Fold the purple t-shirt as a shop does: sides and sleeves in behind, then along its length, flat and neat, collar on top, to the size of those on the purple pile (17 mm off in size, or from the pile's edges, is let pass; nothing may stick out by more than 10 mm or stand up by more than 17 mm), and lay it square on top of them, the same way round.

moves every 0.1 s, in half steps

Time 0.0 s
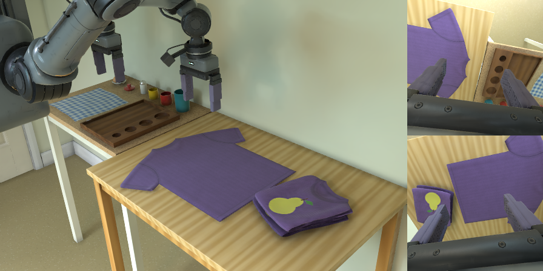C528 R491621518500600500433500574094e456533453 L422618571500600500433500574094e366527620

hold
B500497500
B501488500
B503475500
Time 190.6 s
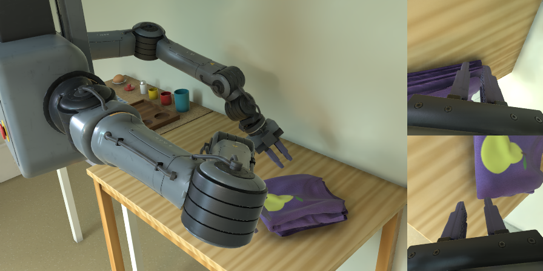C528 R523675462543586529579449534032e500589370 L548676530558581490578448534022e452594579

R501502504500502498503 L463492496504500497504e489484520
R501502504 L459492495506500497500
R503502504502502500500 L456494491508500497500
R502502502502504500500 L458494489508498497500
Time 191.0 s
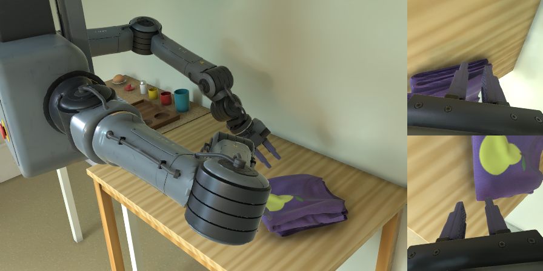C528 R523675463544585529579448533035e501589371 L539674528560579494577444532026e449591584

R502502502 L457496483508498497503
R503500504500502498500 L456498479507498495500
R503500504502502498500 L457498475509498494500
R501502504502502498500 L456500467511498492500e512496486
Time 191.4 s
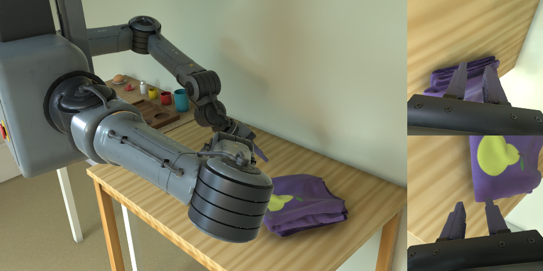C528 R524675463545585529579447531035e502589372 L529673523564577500574439529029e449591585

R502502502500504498503 L455502463510498490504e515498481
R503502504 L453504463510498490500e514508473
R503502506502502500504 L453504461510498490500e517514467
R503502504502502500500 L455506463510498490500e520518460
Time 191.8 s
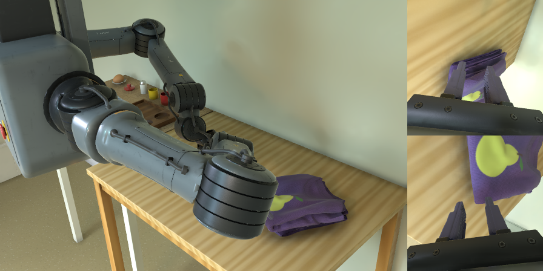C528 R524676464546584528579447529036e503589373 L519674515570571507568431525033e452592579

R502502502502504498505e505500505 L460508466512496490503e521528454
R501500504 L467506471510496490500e517530455
R503500504 L475506470509498490500e517526458
R502504502500502500500 L481512473509500492500e513532457
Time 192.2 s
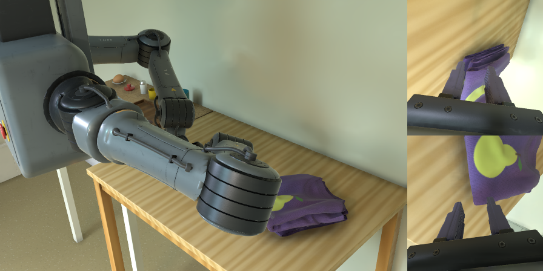C528 R525676465548583528579446527040e505589374 L512676508575565513562425521036e456598570

R500502502 L487510472507500493500e511528458
R501500504502502498500 L493512473505500493500e510524462
R503500504 L498512474505498493500e509526460
R500500502500502500500 L498512476503498493500
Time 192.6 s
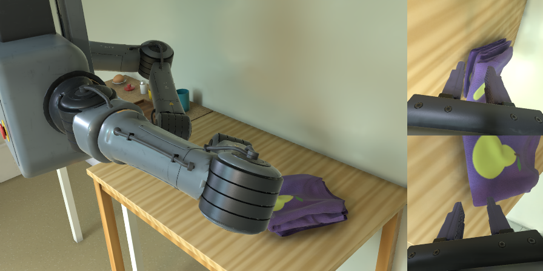C528 R525676465549583527579445526040e505589375 L510678502578561515558421518036e458604561

R500500502500502500500 L502512477503500493500
L503512483503500495500
R502502502 L502508486503500495500e497526484
R502502500500502500500 L500504490
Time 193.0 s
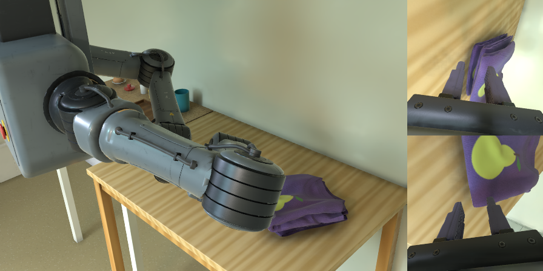C528 R525676466549583527579445525040e506589376 L511681499580557517555418517036e458608556

hold
hold
hold
R500502500500500498508 L502502502
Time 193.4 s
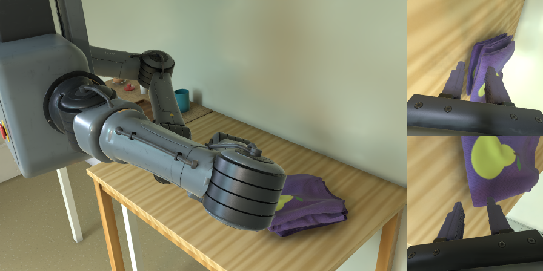C528 R525676466550583527579444525040e507589377 L511681499580557517555418517036e458609556

R502506502502500498516 L507504503e497504509
R504508501 L509506505e494508511
R506510501500500498500 L509506503e496504511
R509510503502500498500 L513504502e499496508
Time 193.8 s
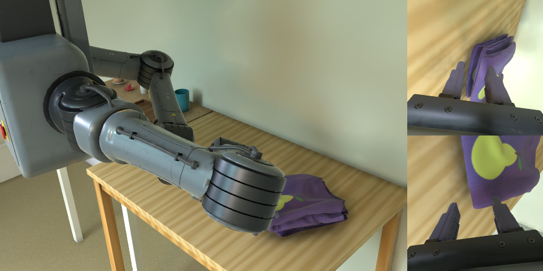C528 R526678466551582527579443524056e507590377 L513682499580557517555418517036e457610558

R511512502502500498500 L515504506e499494508
R511512502502500498500 L515502506
R511510504501500496500 L515502506
R513510504 L517502505
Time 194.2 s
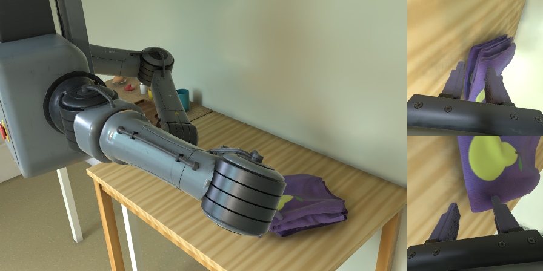C528 R529681467553580528577441524056e506591376 L516682500580557517555418517036e458608559

R513510504e500512498 L517500505
R511508504e498512500 L515500506
R511508504e504504501 L515500504
R513506506e507500505 L515500504
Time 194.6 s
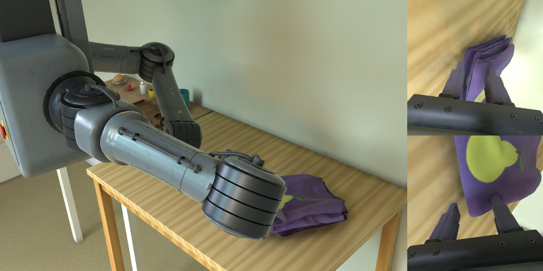C528 R531683468553580528577441523056e507593377 L520682501580557517555418517036e458604558

R513504504e505500505 L513500504
R509504503e505500503 L511500504
R507504503 L509500503
hold
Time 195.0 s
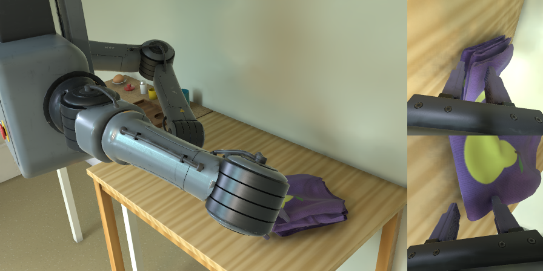C528 R533684468553580528577441524056e508593378 L522683502580557517555418517036e459603558

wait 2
R500500500500500500495
R500500500500500500489 L500500500500500500496
R502498500 L500498500
R502498500502500498482 L502498500500500500492
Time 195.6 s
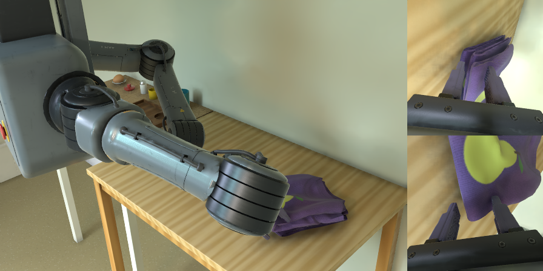C528 R533684468553580528577441524052e508592378 L522682502580557517555418517036e459603558

R504496499 L502498502
R502496500502500498493 L500498502500500500496
R502496502500498500500 L500498500
R500496502499498504490 L502498500500500500494
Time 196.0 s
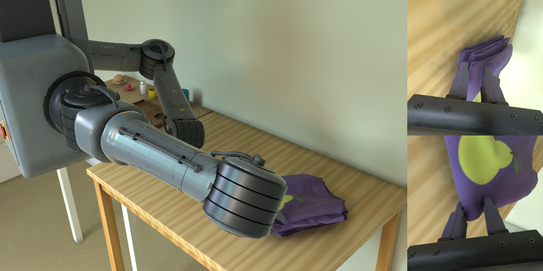C528 R534683468554579529576440524031e507592377 L522682502580557517555418517024e459602558

R501494504497500509490 L502498500
R500494502496500513493 L500496502500500500497
R502494500495500517500
R502496498493500519490 L500498500500500500492
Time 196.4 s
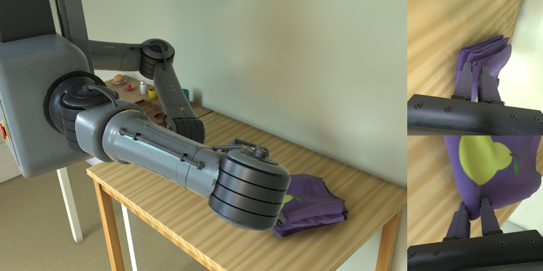C528 R534681469546584527581447525022e509591379 L522681502580557517555418517015e459602559

R500496500493500519490 L500500500500500500492
R498498500493502519490 L500500500
R498498498493502517494
R498500498494500515494
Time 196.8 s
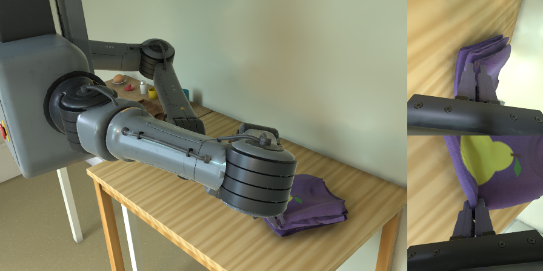C528 R534680469534591523588461527009e512589383 L523681503580557517555418517009e459602559

R498502498498500511500
R496500499499500506500
hold
hold
